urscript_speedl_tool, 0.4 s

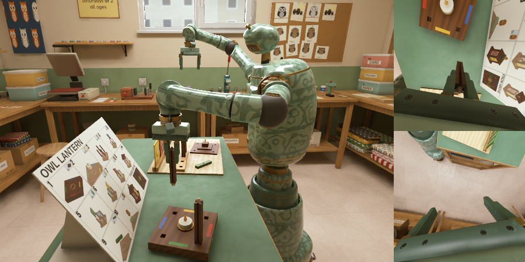R -43 85 1541, -1 100 -2, -88 -2 -48, 110. L -81 328 704, 0 100 1, -99 0 15, 17. Base. Camera 481, 0 31 95, 100 0 0

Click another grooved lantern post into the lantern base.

speedl(in_tool([0.000, 0.000, 0.000, 0.00, 0.00, 0.00]), a=5) # right
rq_move(0) # right
speedl(in_tool([0.272, -0.029, 0.010, -0.02, -0.01, 0.12]), a=5) # left
rq_move(254) # left
set_base([0.000, 0.000, 0.000])
